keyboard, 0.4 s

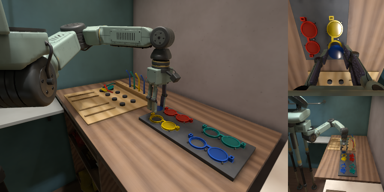R 61 251 535, -1 100 0, -77 0 -63, 45. Base. Camera 1135, 1 37 93, 100 -3 0

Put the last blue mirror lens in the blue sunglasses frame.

> d61 r4 s71 q1 x5
